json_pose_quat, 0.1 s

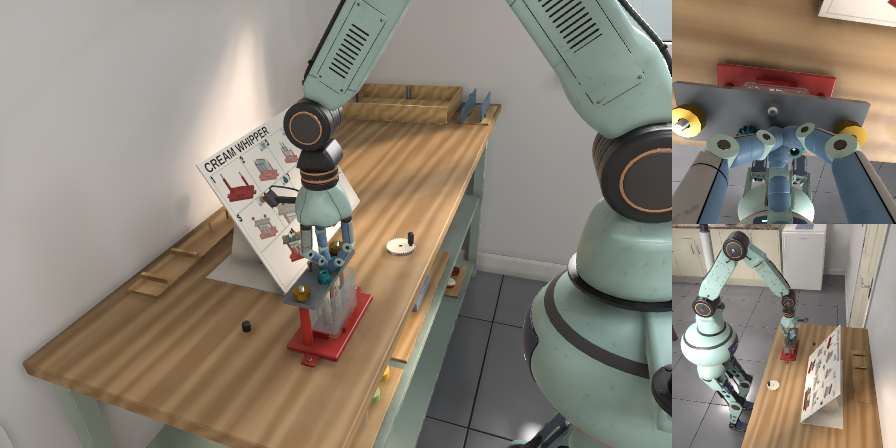R 428 37 946, 0 -1 -100, -39 -92 1, 0, tips 0 -7 145, 6 1 144, -8 -2 144. Base. Camera 96 679 1421, 38 -79 -49, -91 -40 -7
{"arm": {"position": [0.428, 0.037, 0.946], "rotation": [0.004, 0.980, -0.197, -0.001], "gripper": 0.000, "thumb": [0.000, -0.007, 0.145], "index": [0.006, 0.001, 0.144], "middle": [-0.008, -0.002, 0.144]}, "base": [0.000, 0.000, 0.000]}

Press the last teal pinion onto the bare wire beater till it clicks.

{"arm": {"position": [0.427, 0.036, 0.948], "rotation": [0.005, 0.980, -0.197, -0.002], "thumb": [0.000, -0.009, 0.146], "index": [0.007, 0.005, 0.147], "middle": [-0.007, 0.005, 0.147]}}
